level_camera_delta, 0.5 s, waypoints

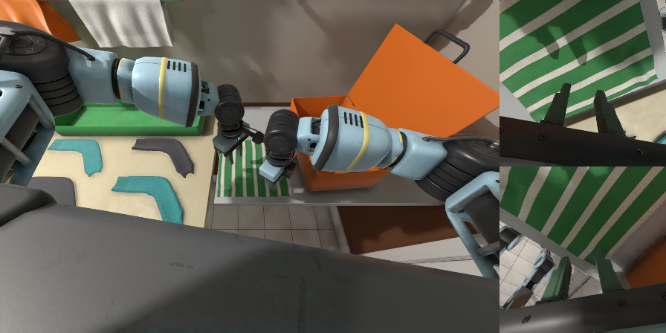R 83 464 243, 7 100 -4, 62 -1 78, 34. L -52 462 337, 0 100 0, -63 0 -78, 34. Base. Head 9 57. Camera 1307, 0 84 54, 100 0 0

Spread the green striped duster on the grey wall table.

R459508502506564503500 L539508566501564500500 E500500
